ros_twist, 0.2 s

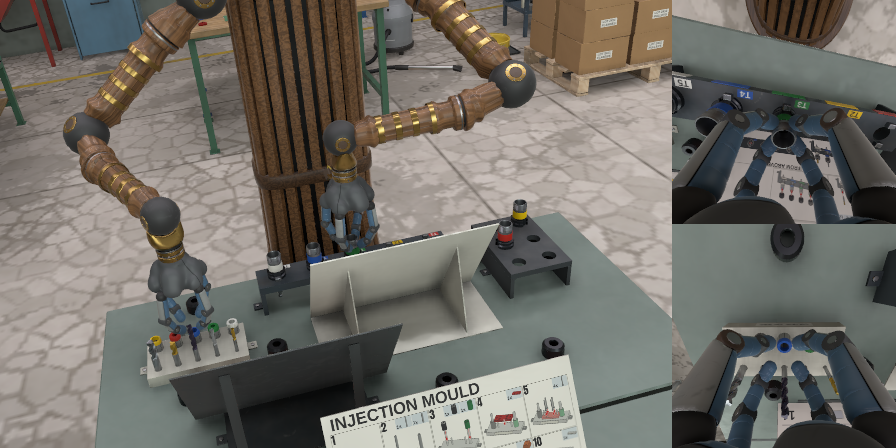R 523 -422 912, 0 1 -100, 71 71 1, 40, tips 0 -30 179, 30 0 179, 0 30 179, -30 0 179. L 416 -3 960, 1 0 -100, -83 55 0, 27, tips 0 23 177, 24 0 178, 0 -23 177, -23 0 177. Base. Camera 1788 -273 1884, -84 14 -53, 23 97 -10

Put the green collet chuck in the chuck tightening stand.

right_twist: {linear: {x: 0.000, y: 0.000, z: 0.000}, angular: {x: 0.00, y: 0.00, z: 0.00}}
right_gripper: {position: 0.040}
right_thumb: {thumb_x: 0.000, thumb_y: 0.000, thumb_z: 0.000}
right_index: {index_x: 0.000, index_y: 0.000, index_z: 0.000}
right_middle: {middle_x: 0.000, middle_y: 0.000, middle_z: 0.000}
right_ring: {ring_x: 0.000, ring_y: 0.000, ring_z: 0.000}
left_twist: {linear: {x: 0.001, y: 0.001, z: -0.004}, angular: {x: 0.00, y: 0.00, z: 0.00}}
left_gripper: {position: 0.012}
left_thumb: {thumb_x: 0.000, thumb_y: 0.025, thumb_z: 0.020}
left_index: {index_x: 0.040, index_y: -0.002, index_z: 0.034}
left_middle: {middle_x: 0.001, middle_y: -0.038, middle_z: 0.030}
left_ring: {ring_x: -0.037, ring_y: 0.002, ring_z: 0.029}
cmd_vel: {linear: {x: 0.000, y: 0.000}, angular: {z: 0.00}}
